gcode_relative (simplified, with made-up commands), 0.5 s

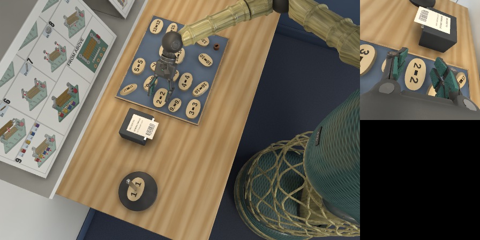R 781 -106 77, 3 71 -71, 100 -4 1, 65. Base. Camera 527 401 1369, 10 -31 -95, -95 -30 0

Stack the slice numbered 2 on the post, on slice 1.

G91 G1 X1.1 Y-3.2 Z-22.3
